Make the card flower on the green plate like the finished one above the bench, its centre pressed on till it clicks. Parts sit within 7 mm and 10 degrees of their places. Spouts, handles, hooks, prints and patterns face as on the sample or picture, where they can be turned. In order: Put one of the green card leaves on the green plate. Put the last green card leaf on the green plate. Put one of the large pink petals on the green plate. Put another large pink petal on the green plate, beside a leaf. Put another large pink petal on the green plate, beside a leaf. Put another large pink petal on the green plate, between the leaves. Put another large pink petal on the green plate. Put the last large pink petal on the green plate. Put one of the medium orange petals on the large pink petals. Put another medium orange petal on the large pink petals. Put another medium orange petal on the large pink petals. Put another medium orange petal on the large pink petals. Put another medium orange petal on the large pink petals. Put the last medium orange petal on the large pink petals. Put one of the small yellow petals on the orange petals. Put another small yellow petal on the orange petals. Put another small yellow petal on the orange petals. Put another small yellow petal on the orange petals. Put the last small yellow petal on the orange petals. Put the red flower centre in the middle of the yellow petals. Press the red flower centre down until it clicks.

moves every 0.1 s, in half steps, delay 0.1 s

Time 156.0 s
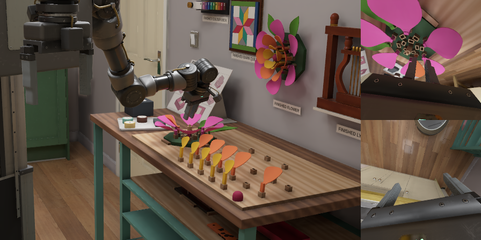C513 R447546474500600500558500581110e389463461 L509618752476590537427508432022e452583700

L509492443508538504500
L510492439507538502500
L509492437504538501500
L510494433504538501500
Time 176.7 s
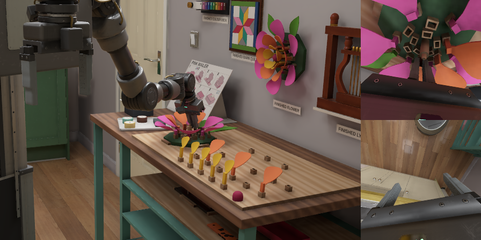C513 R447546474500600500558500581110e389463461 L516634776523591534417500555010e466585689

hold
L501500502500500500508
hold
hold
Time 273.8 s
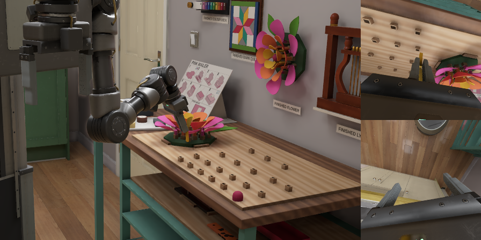C513 R447546474500600500558500581110e389463461 L507617710539590521457498590009e454598639

L518462604507496495500
L510464605506494498500
L504466605504494501500
L501470608501494504500
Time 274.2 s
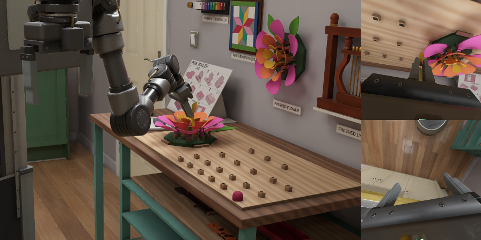C513 R447546475500600500558500581110e389463461 L510609732541587526454496589009e464596656

L503478607498496505500
L505486607494498506500
L509500603492500507500
L515514595490504508500
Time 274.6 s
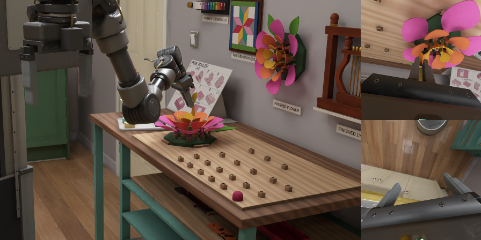C513 R447546474500600500558500581110e389463461 L511605754537590524452496588009e471589677

L515534577492504507500
L514548557492504507500
L510556533496504506500
L505554515497502503500
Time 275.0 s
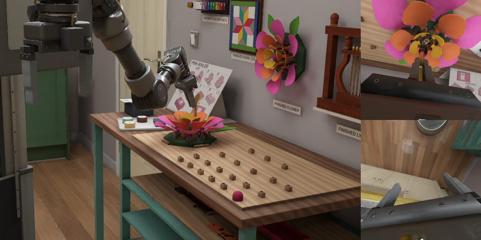C513 R447546475500600500558500581110e389463461 L514613769533593517455500589009e475582689

L501544504
L498530501
hold
hold
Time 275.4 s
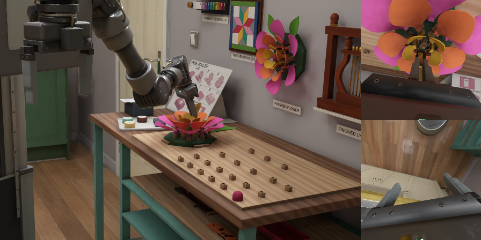C513 R447546474500600500558500581110e389463461 L515621770532593516456500590009e475582688

L500500500
hold
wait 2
L498518501501500502500
L498536501
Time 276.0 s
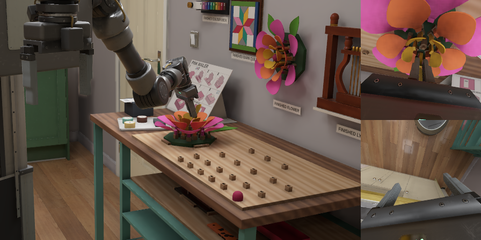C513 R447546474500600500558500581110e389463461 L515621770532593516456500590009e475582688

L498538501
L498526501
L498520501
L500518500
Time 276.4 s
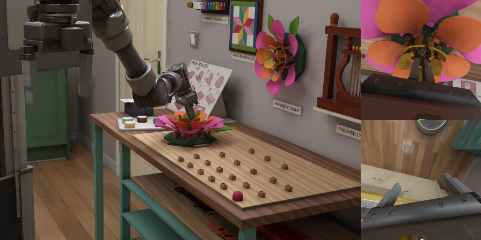C513 R447546475500600500558500581110e389463461 L514628770532594516456500590009e475583688

hold
hold
L500502500
hold
hold
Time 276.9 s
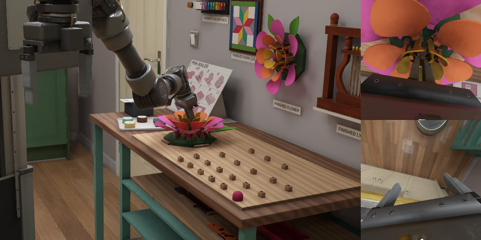C513 R447546474500600500558500581110e389463461 L514629770532593516456500590009e475583687

L500502500500500500508
hold
hold
hold
L497492499
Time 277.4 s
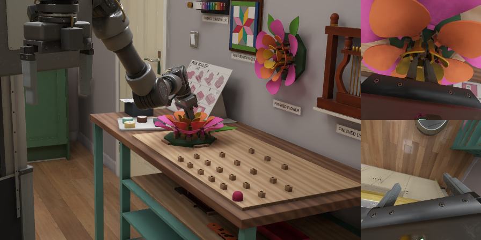C513 R447546475500600500558500581110e389463461 L514630770532593516456500590017e475583687

L492480496
L493478498
L501486502
L505496502
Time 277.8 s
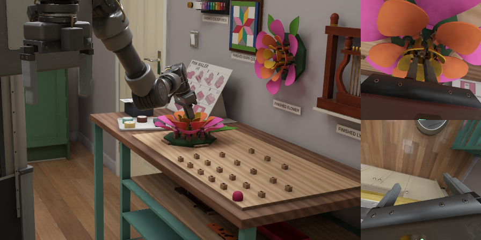C513 R447546474500600500558500581110e389463461 L513626770532593516456499590017e475583687

hold
hold
L500498500500500500497
L500498500
